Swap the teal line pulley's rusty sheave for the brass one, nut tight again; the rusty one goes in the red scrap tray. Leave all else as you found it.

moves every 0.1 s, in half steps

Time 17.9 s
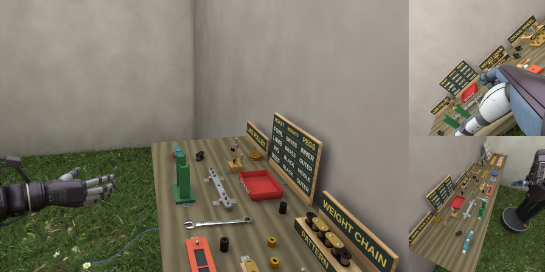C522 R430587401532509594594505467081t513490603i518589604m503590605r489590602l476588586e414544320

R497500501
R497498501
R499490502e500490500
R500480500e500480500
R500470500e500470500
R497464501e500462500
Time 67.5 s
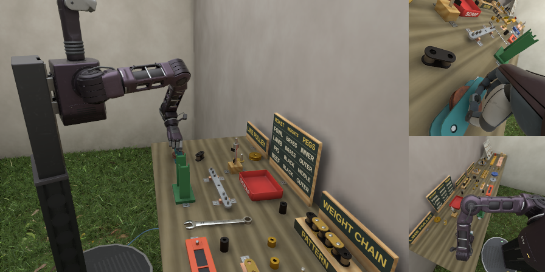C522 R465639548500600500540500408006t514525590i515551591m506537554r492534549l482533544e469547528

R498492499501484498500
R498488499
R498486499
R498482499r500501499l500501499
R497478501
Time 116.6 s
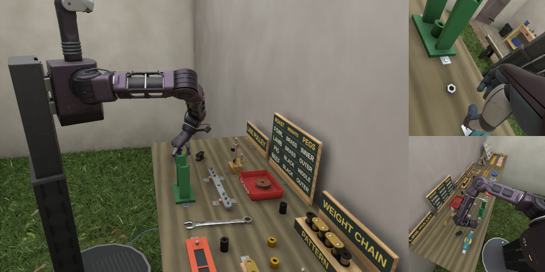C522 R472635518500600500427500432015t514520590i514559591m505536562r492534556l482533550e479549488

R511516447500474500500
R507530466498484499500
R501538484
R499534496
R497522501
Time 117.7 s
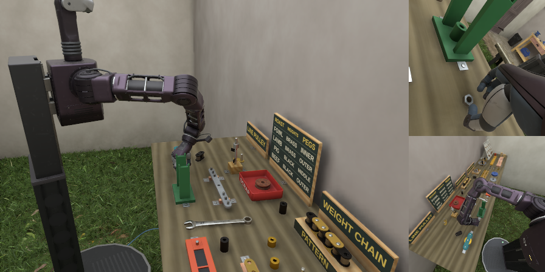C522 R474645511500600500434500425015t514520590i514559591m505536562r492533556l482533550e479554485

R497522495
R498520499
R498516499
R497510501502500501500
hold
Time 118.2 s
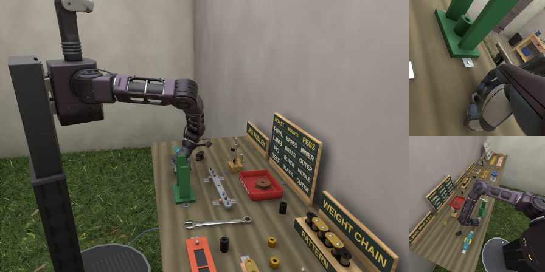C522 R474649510500600500434500425015t514520590i514559591m505536562r492533556l482533550e479558486

hold
Rt501506500i501494500
Rt500503500i500499500
Rt500504499i500496499m500500499r500500498l501500499
Rt500502500i500495500m500501500r500500499l501500500
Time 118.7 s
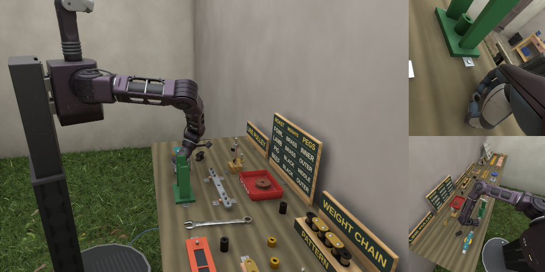C522 R474649510500600500434500425010t514524590i514556591m505536562r492533556l482533550e479558486

Ri500495500m500501500
Rt500502501i500496501m500500501r500500501
Rt500498500i500499500
Rt500501499i500497499m500500499r500501500l500500499
Rt501504497i501495497m500500497r500500498l500500498
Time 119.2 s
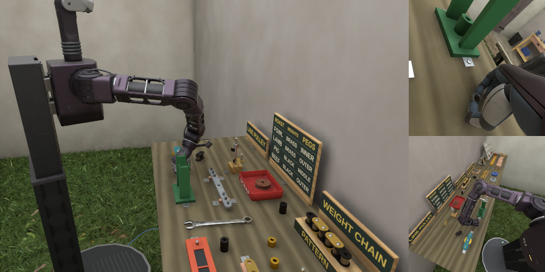C522 R474649510500600500434500425008t514524591i515552592m505537562r492534556l482533550e479558486

Rt501506497i501494497
R498498499i501495497m500500497r500500497l500500498
R498492499t500507498i501494497m500500497l501500498
R497484501500498500500r500500498
R497478501500492500500m500500497r500500498l500500498
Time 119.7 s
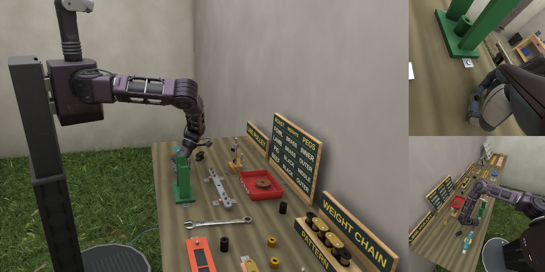C522 R474648510500600500434500425006t515525590i515551591m505537558r492534552l483533547e479557485

R497476501498484499500r500500498l500500498
R498474499498478499500
R497474501500474500500m500500498r500500498l500500498
R497472501500472500500
R497472501500472500500
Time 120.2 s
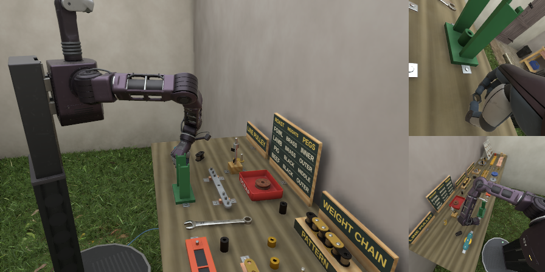C522 R474642510500600500449500414006t514526590i515551591m505537555r492534549l482533544e479552486

R497472501500472500500m500501498r500501498l500501499e499470510
R497474503500474500500e498468518
R498476508500474500500e497464524
R496478513500474500500e497470524
R493484521498470499500r499501499l500501499
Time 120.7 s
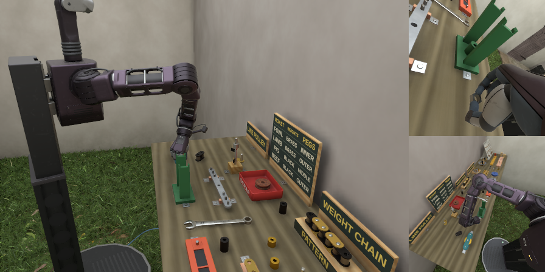C522 R473636511500600500470500405007t514526590i515551591m505538553r492534548l482534543e478545490

R491486529498468499500
R490492537500468500500
R488496544500468500500e491488556
R486500550501466498500e486486569
R485500554501466498500e483484568
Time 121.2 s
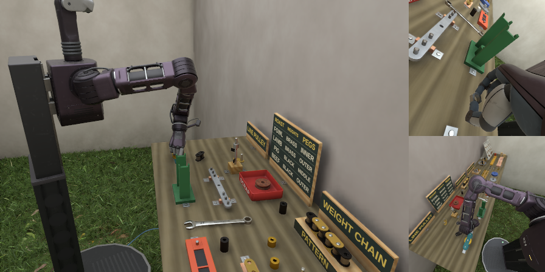C522 R471635520500600500497500400007t514526590i515551591m505538553r491535547l482535543e476542502

R485500554500466500500
R487500553500466500500
R487500553502466501500
R487502555502466501500
R485502554500466500500
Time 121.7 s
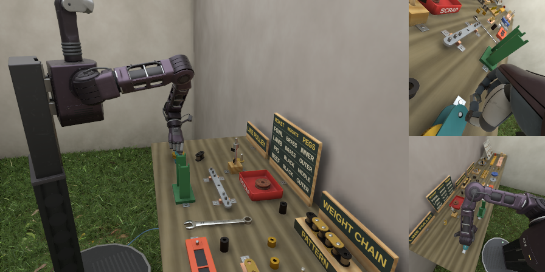C522 R469635533500600500525500403007t514526590i515551591m505538553r491535547l482535543e472542514

R487500555501466498500
R486500552501466498500
R487500553500468500500
R487500546500472500500
R490500537500474500500
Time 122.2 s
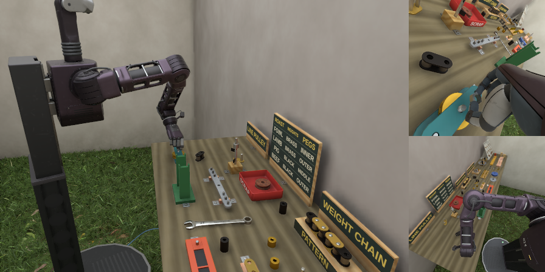C522 R466635545500600500550500414007t514526590i515551591m505538553r491535547l482535543e468543524

R493500521500462500500
R498500508500446500500
R498500499500426500500
R498498499501412498500
R498498499500404500500e509484480
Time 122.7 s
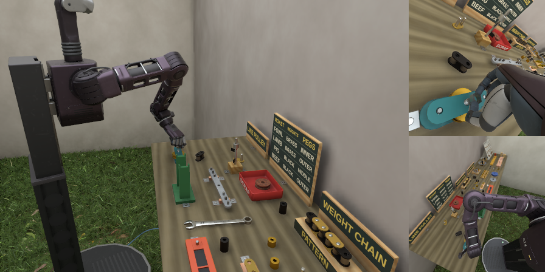C522 R466636548500600500585500448007t514526590i515551591m505538553r491535547l482535543e466540526

R499498502502402501500e525496455
R500500500502402501500e540516427
R500500500502404501500e533512429
R500500500501422498500e525504441
R499498502501446498500e516502455
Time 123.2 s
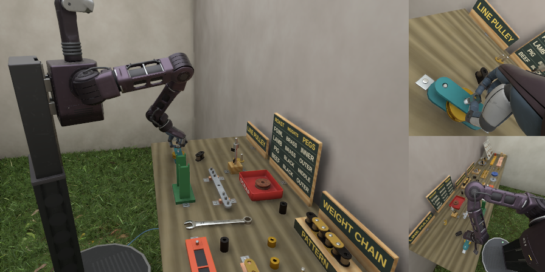C522 R466636548500600500597500524007t514526590i515551591m505538553r491535547l482535543e473540513

R497498503501472498500
hold
hold
hold
hold
hold
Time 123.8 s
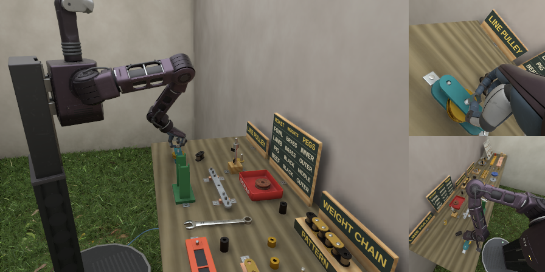C522 R466636548500600500593499536007t514526590i515551591m505538553r491535547l482535543e474540509

R500500500
hold
hold
R497500501
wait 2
R497506501499500502500t502508497i501493497r500501500e505512491
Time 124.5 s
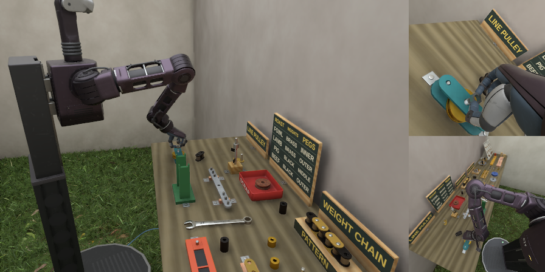C522 R466636548500600500593499536007t514526590i515551591m505538553r491535547l482535543e474540509

R497514501t502510496i502491496e508520488
R497516501e509526486
R497514501t501510495i502490495e504524493
R497510501e505516491
R497508501
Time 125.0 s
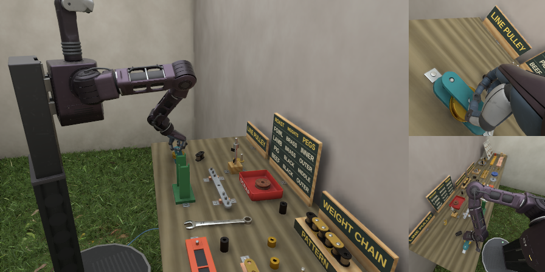C522 R466639548499600500593501536006t515526590i515551592m505538553r491536547l482535543e476545507

R497504501500508500500
R496502501500518500500
R496502501498542499500e493510527
R496502501500566500500e485510546
R496502499500592500500e474498569
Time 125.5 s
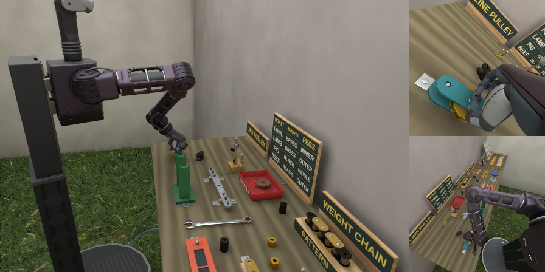C522 R466639548500600500600500504006t515526590i515551591m505538553r491536547l482535543e474547511

R496502499500610500500e467494576
R496500499498622499500e464490574
R496500501498624499500e473500552
R496500501500622500500e477502541
R497500501500622500500
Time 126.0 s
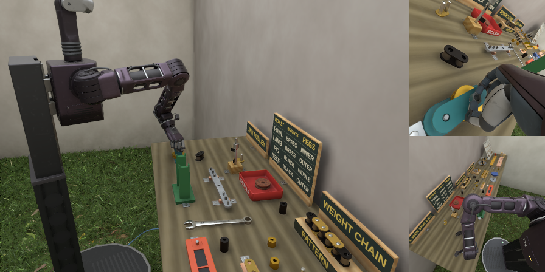C522 R465640548500600500558500419006t515526590i515551591m505538553r491536547l482535543e468547526

R497500501500622500500e502524501
R497500501500622500500e507526492
R497500501500620500500
R497500501500620500500e517524474
R497500501500622500500
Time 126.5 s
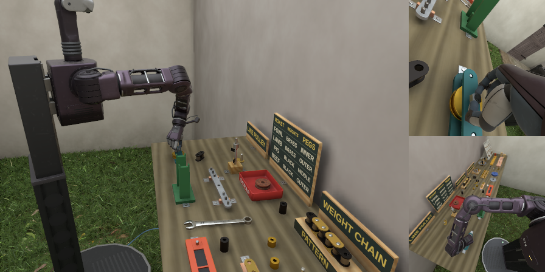C522 R465640549499600500461500408006t515526590i515551591m505538553r491536547l482535543e469552523

R498500499500620500500
R498500499500620500500
R498500499500620500500
R498500499500622500500
R498500499500620500500e527518395
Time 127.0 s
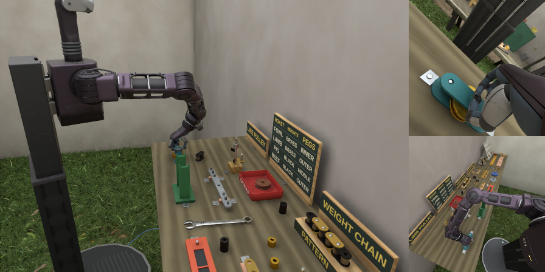C522 R465640549500600500401500484006t515526590i515551592m505538553r491536547l482535543e476555508

R498500499500620500500e522518385
R498500499500622500500
R499500497499622497500e507492399
R498500499500614500500t501508497i501492497
R496500499502572501500t500503499i500497499
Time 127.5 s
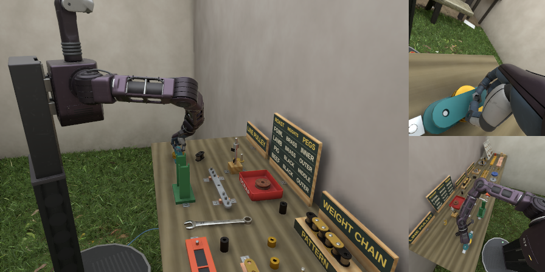C522 R466640549499600500432500573006t515526590i515551592m505538553r491536547l482535543e479555484

R496500499t500499500i500501500
R496500499501502498500t500496501i500503500
Rt500494501i500505500
Rt500494501i499507500m500499504r500499504l500499503
Rt500498500i499505500m500500505r500499503
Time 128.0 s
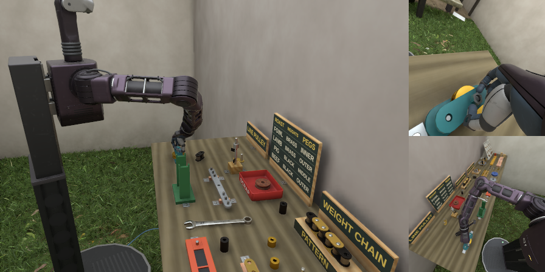C522 R466640549500600500436500577015t514519591i515557592m505537554r491535549l482535544e479554482

Rm500500506r500498506l501498505
R497498501500486500500m500500505r500500503l500499502
R497498501500464500500m500499504r500500503l501498503
R497500503498436499500m500499503r500500502
R496500501498410499500l501499502
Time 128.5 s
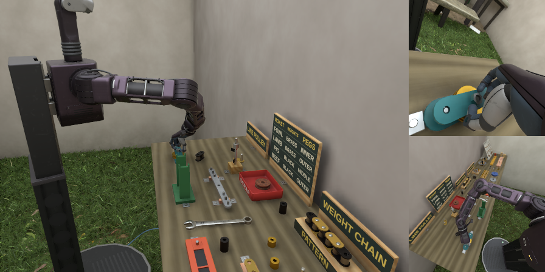C522 R466640549500600500416500555015t514520591i514559592m505536561r492534554l482532548e479557485

R495500503500392500500m500500501r500500502
R496498501500386500500m500500501
R496500501500384500500r500500501l500501501
R496498499500384500500e481494593
R496500499500386500500e476478595
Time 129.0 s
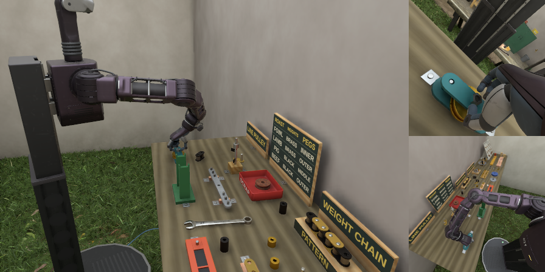C522 R465640549499600500407499464015t514520591i514559592m505536562r492534555l482533550e476561504

R496498499499386497500e472464596
R498498499499386497500e468460588
R498496499498384499500
R498496499500384500500e471466558
R499498497500386500500
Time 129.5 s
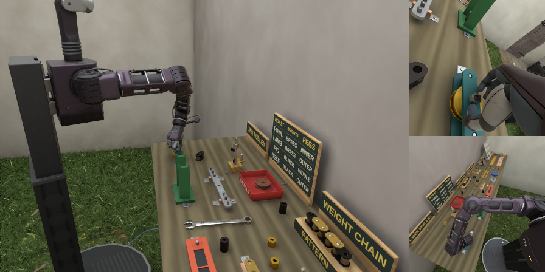C522 R465640549500600500476500403015t514520591i514559592m505536562r492534555l482533550e469552523

R499500497500388500500
R498500499500386500500
R498498499500388500500
R498498499500388500500
R500498500501388498500
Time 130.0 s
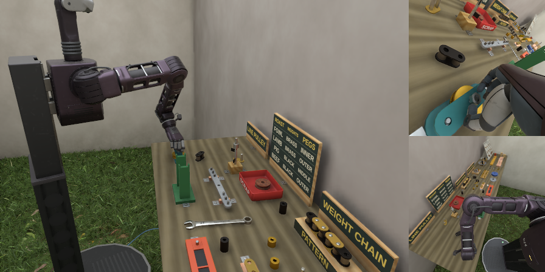C522 R465640548500600500566500425015t514520591i514559592m505536562r492534555l482533550e466544528

R500500500500386500500e507480485
R500498500500384500500e523494461
R500498500500386500500e541514429
R499498502502396501500t501505500i501495500e542516421
R499498502503416499500
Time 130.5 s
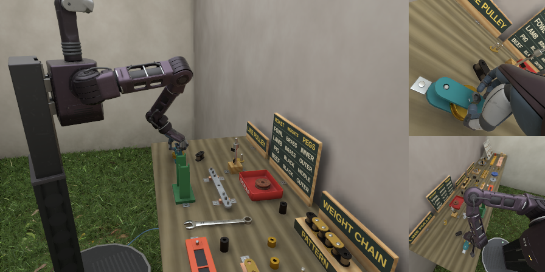C522 R466639548499600499600501507012t514522591i514557592m505536562r492534555l482533550e471544518

R499498502503448499500t500504500i500495500e517500461
R497500503501484498500t500502500i500495500
R497500503500522500500i500496500
R497500501500554500500t499498500i500499500
R497500501500580500500t500501498i501496497m500500499l500500499
